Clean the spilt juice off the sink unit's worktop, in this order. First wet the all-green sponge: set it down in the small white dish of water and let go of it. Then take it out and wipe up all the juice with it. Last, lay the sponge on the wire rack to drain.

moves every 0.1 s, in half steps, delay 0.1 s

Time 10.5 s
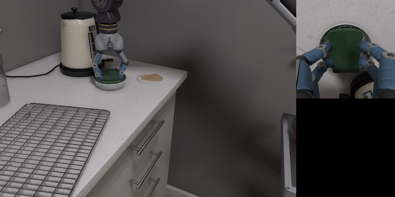C529 R464588450500600500402500479047t518469647i518532647m482532647r482468647e542486414

R500496500t500487500i500512500m500512500r500488500
R500496500t500484500i500516500m500516500r500485500
R500496500t500486499i500514499m500514499r500486499
Rt500493499i500507499m500507499r500493499
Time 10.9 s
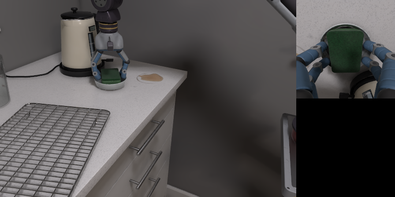C529 R464587450500600500402500479078t518453647i518547647m482547647r482454647e543485414

R500496500t500498500
R500494500
R500486500
R500478500
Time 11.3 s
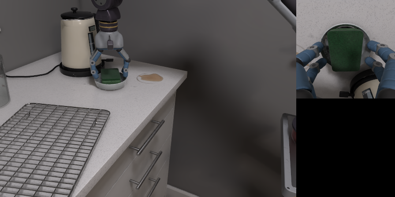C529 R464586450500600500402500479082t518451647i518549646m482549647r482451646e543485413

R500472500
R500472500
R500476500
R500480500
